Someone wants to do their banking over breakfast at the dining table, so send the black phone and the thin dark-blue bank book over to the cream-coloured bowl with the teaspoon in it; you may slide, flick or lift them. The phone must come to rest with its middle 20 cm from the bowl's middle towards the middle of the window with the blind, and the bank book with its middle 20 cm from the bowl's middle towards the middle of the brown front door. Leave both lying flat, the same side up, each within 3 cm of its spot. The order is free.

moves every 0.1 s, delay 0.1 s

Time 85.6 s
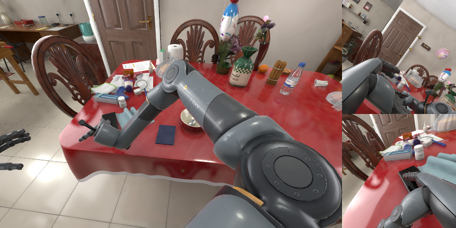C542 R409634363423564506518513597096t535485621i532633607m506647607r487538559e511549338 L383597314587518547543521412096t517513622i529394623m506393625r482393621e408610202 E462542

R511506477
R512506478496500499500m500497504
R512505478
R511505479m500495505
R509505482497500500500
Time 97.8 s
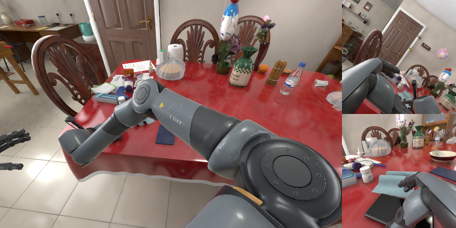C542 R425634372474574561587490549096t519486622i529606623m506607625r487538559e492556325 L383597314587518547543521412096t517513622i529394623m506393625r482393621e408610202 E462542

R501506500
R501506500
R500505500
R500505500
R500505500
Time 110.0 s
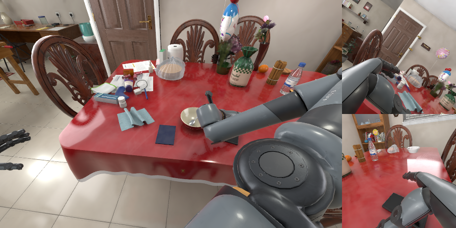C542 R564615373509574567599498490096t535485621i532632608m506648607r487538559e599532309 L383597314587518547543521412096t517513622i529394623m506393625r482393621e408610202 E462542

R449493509501491503500
R449495507501492503500
R448496505501492504500
R448496503500491504500
R448496500500491503500e474502524
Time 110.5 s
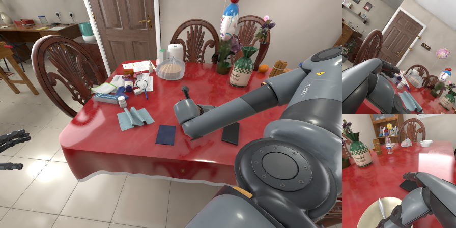C542 R536612376493573568600504505096t535485621i532632608m506648607r487538559e590535321 L384597314586518547543521412096t517513622i529394623m506393625r482393621e408610202 E462542

R450496496501492503500
R449496493501491504500
R450497490501491504500
R451496487501492504500
R452497484500492504500
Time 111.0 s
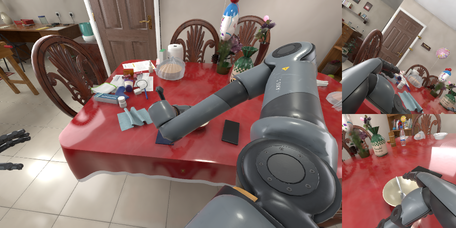C542 R508610373478571567597510521096t535485621i532632608m506648607r487538559e575537333 L383597314586518547543521412096t517513622i529394623m506393625r482393621e408610202 E462542

R452501483500491504500e465503514
R452508484501491503500
R455517486501492503500
R458526488500494503500
R465533492
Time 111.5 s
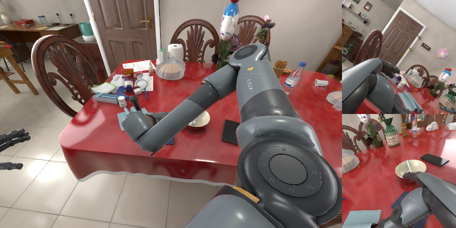C542 R483614364465569563592515535096t535485621i532632608m506648607r487538559e555540341 L384596314586518547543521412096t517513622i529394623m506393625r482393621e408610202 E462542

R473536494
R482531496
R490522498
R496511499
R499504499500499500500
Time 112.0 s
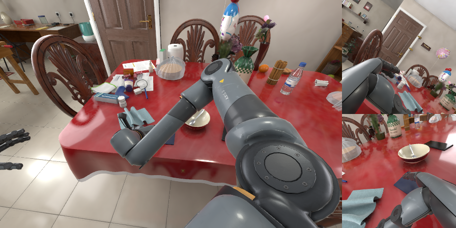C542 R472629362463569563592516536096t535485621i532632608m506648607r487538559e539551343 L384597314586518547543521412096t517513622i529394623m506393625r482393621e408610202 E462542

hold
R501500500
hold
hold
hold
R500499501
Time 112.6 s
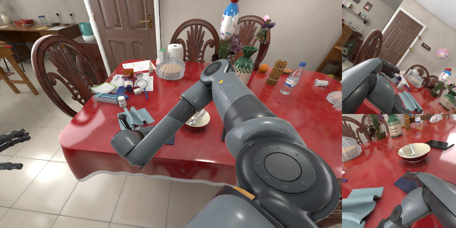C542 R472629362463569562592516537096t535485621i532632608m506648607r487538559e539551343 L383596314587518547543521412096t517513622i529394623m506393625r482393621e408610202 E462542

hold
hold
hold
R500502500
R500504500
R500505499
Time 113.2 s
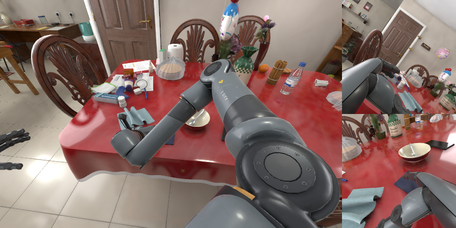C542 R471630362463569562592516537096t535485621i532632608m506648607r487538559e539551343 L383596314587518547543521412096t517513622i529394623m506393625r482393621e408610202 E462542

R500505499500501500500
R500506500
R500506500
R500505500
R500505499
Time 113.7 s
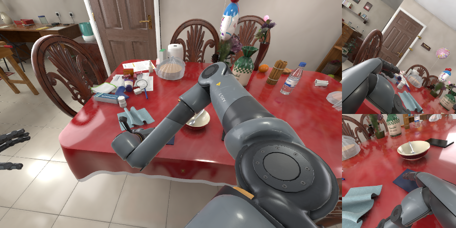C542 R472633362464569563592516536096t535485621i532632608m506648607r487538559e537553343 L384596314587518547543521412096t517513622i529394623m506393625r482393621e408610202 E462542

R500505499
R500506500
R501506500
R500500500
hold
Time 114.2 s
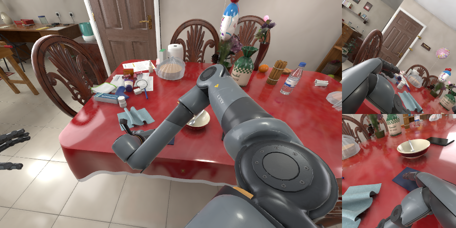C542 R472635362464569563592516536096t535485621i532632608m506648606r487538559e537555343 L384596314587518547543521412096t517513622i529394623m506393625r482393621e408610202 E462542

Rm500499500
hold
hold
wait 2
R501501502m500500501
R502503505m500498503
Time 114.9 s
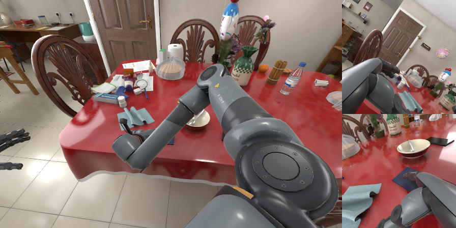C542 R471635362464569563592516536096t535485621i532632608m506648606r487538559e537554343 L383596314587518547543521412096t517513622i529394623m506393625r482393621e408610202 E462542

R502504511m500496505
R503503518501501501500m500496505
R504502526m500495505
R506502533m500494505
R506502535500501502500m500500499
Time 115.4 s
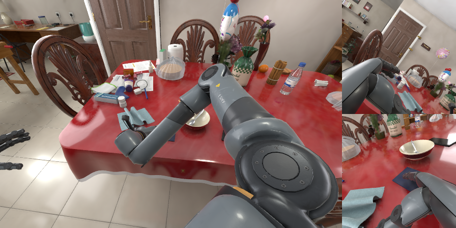C542 R473635370465568564593515535096t535485621i532632608m506648607r487538559e538554344 L383596314586518547543521412096t517513622i529394623m506393625r482393621e408610203 E462542

R507502537m500502497
R507502537501500502500m500503496
R508501536501500502500m500501498
R508501535501501502500m500498501
R508501536m500495505
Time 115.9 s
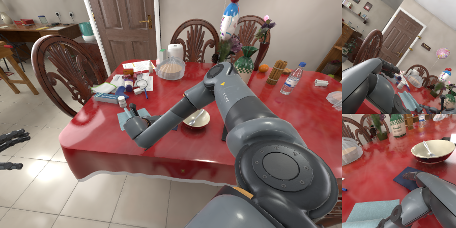C542 R476635388465567566593515534096t535485621i532632608m506651603r487538559e542553343 L384596314587518547543521412096t517513622i529394623m506393625r482393621e408610202 E462542

R508501536501501501500m500494507
R509501535m500496505
R510502535500501502500m500496505
R511502535500501502500m500495505
R511502535501501502500m500495506
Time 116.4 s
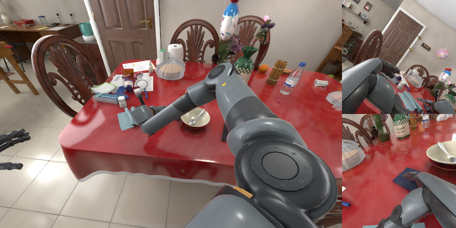C542 R481635407467566568594515531096t535485621i532632608m506649606r487538559e543554344 L384596314586518547543521412096t517513622i529394623m506393625r482393621e408610202 E462542

R511502535501501502500m500495505
R511502533
R511502530500500502500m500500499
R510503524m500504495
R507503517500501502500m500504494
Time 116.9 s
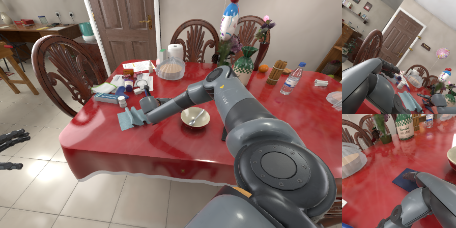C542 R487635425468565569594515529096t535485621i532632608m506646609r487538559e542556344 L384596314586518547543521412096t517513622i529394623m506393625r482393621e408610202 E462542

R504502510m500504494
Rm500501498
Rm500498503
Rm500496506
R500500500
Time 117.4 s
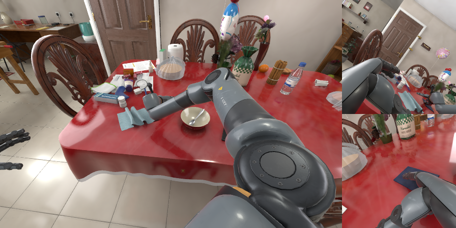C542 R489635430468565569595516529096t535485621i532632608m506651602r487538559e541557343 L384596314587518547543521412096t517513622i529394623m506393625r482393621e408610202 E462542

R500493500m500495506
R500482501m500493507
R500468501
R499456499m500500499
R502453491m500503497
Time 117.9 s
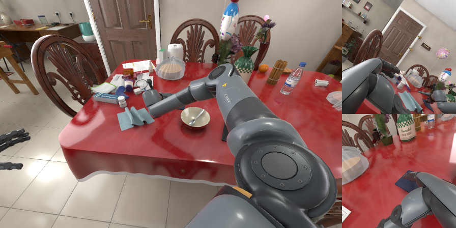C542 R489628430468564569594516529096t535485621i532632608m506644610r487538559e544553343 L383597314587518547543521412096t517513622i529394623m506393625r482393621e408610202 E462542

R506457481m500504496
R509463472
R511470465
R512475462
R512478463
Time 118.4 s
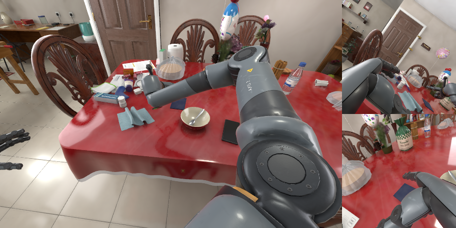C542 R492607418468564569594516529096t535485621i532632608m506648607r487538559e557540340 L383596314587518547543521412096t517513622i529394623m506393625r482393621e408610202 E462542

R510482468e521486490
R508487476
R504492486
hold
hold
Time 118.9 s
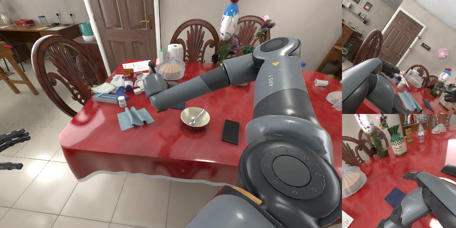C542 R497598404468564570594516529096t535485621i532632608m506648606r487538559e567535336 L383596314587518547543521412096t517513622i529394623m506393625r482393621e408610202 E462542

hold
hold
hold
hold
hold
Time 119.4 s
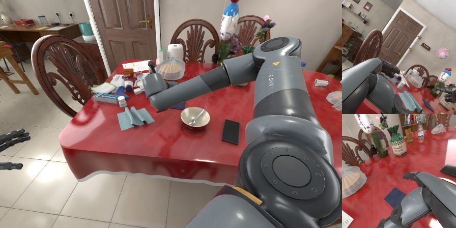C542 R497598404468564569594516529096t535485621i532632608m506648606r487538559e567535336 L383596314587518547543521412096t517513622i529394623m506393625r482393621e408610202 E462542

hold
hold
hold
hold
hold
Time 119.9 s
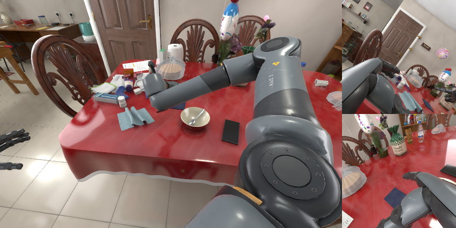C542 R497598404468564569594516529096t535485621i532632608m506648606r487538559e567535336 L383596314587518547543521412096t517513622i529394623m506393625r482393621e408610202 E462542

done
